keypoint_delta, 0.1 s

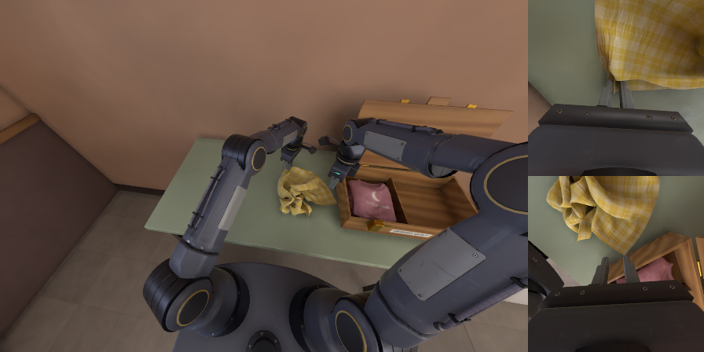R 253 514 376, 0 100 0, 60 0 80, 26. L 121 638 565, 0 100 1, -56 1 -83, 12. Base. Camera 651, 0 79 62, 100 0 0

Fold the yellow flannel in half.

R500500500 L499504498502500504497500496 B500500500
